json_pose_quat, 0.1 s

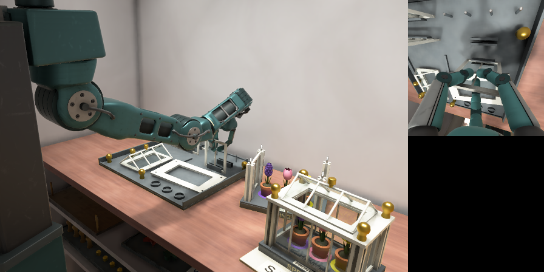R 693 -57 104, 6 25 -97, -70 -67 -22, 10, tips 0 -14 153, 9 5 154, -13 7 153. Base. Camera -392 -540 573, 84 42 -34, 45 -89 2
{"arm": {"position": [0.693, -0.057, 0.104], "rotation": [0.129, -0.915, 0.382, 0.019], "gripper": 0.010, "thumb": [0.000, -0.014, 0.153], "index": [0.009, 0.005, 0.154], "middle": [-0.013, 0.007, 0.153]}, "base": [0.000, 0.000, 0.000]}

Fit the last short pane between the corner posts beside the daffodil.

{"arm": {"position": [0.693, -0.057, 0.105], "gripper": 0.000, "thumb": [0.000, -0.005, 0.149], "index": [-0.001, -0.001, 0.146], "middle": [0.000, 0.000, 0.146]}}
